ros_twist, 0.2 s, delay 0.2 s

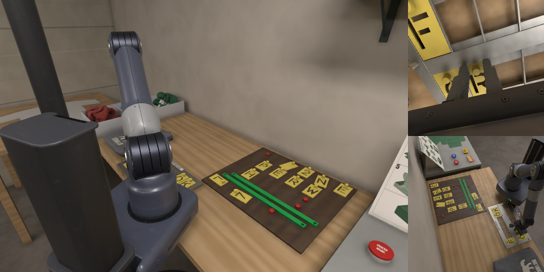R 341 299 29, 1 -3 -100, -41 -91 3, 24. Base. Camera -352 -372 625, 80 40 -45, 44 -90 -1

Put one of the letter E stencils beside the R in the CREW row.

twist: {linear: {x: 0.002, y: 0.000, z: 0.051}, angular: {x: 0.00, y: 0.00, z: 0.00}}
gripper: {position: 0.032}
cmd_vel: {linear: {x: 0.000, y: 0.000}, angular: {z: 0.00}}
